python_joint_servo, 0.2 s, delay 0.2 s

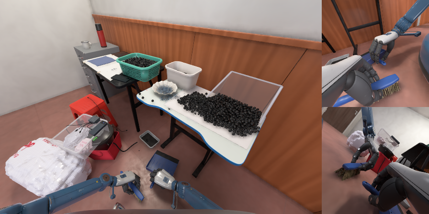R joints 6 16 -50 60 -37 23 43, 512 53 53, 29 43 -85, 40 76 52, 22, tips 22 43 176, 30 85 178, 6 88 178, -18 86 173, -39 85 155. L joints 17 43 -69 74 -60 21 114, 455 197 63, -21 -31 -93, -71 70 -8, 30, tips 22 -37 176, 30 -89 178, 6 -88 177, -18 -87 173, -39 -87 155. Torso joints 36. Head 0 40. Camera 139 1 1159, 76 0 -65, 0 -100 0
right.servo_j([0.113, 0.274, -0.870, 1.052, -0.652, 0.408, 0.746])
right.gripper.move(0.022)
right.move_thumb(0.022, 0.043, 0.176)
right.move_index(0.030, 0.085, 0.178)
right.move_middle(0.006, 0.088, 0.178)
right.move_ring(-0.018, 0.086, 0.173)
right.move_little(-0.039, 0.085, 0.155)
left.servo_j([0.289, 0.750, -1.203, 1.295, -1.050, 0.363, 1.985])
left.gripper.move(0.030)
left.move_thumb(0.022, -0.037, 0.176)
left.move_index(0.030, -0.089, 0.178)
left.move_middle(0.006, -0.088, 0.177)
left.move_ring(-0.018, -0.087, 0.173)
left.move_little(-0.039, -0.087, 0.155)
torso.move(0.036)
head.move(0.000, 0.699)

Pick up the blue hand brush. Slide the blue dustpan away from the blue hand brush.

right.servo_j([0.113, 0.273, -0.869, 1.051, -0.650, 0.411, 0.747])
right.gripper.move(0.006)
right.move_thumb(0.024, 0.075, 0.165)
right.move_index(0.029, 0.068, 0.172)
right.move_middle(0.006, 0.079, 0.174)
right.move_ring(-0.018, 0.082, 0.172)
right.move_little(-0.039, 0.084, 0.155)
left.servo_j([0.318, 0.790, -1.248, 1.360, -1.071, 0.333, 2.049])
left.gripper.move(0.015)
left.move_thumb(0.024, -0.071, 0.166)
left.move_index(0.029, -0.069, 0.171)
left.move_middle(0.006, -0.079, 0.174)
left.move_ring(-0.017, -0.083, 0.171)
left.move_little(-0.039, -0.086, 0.155)
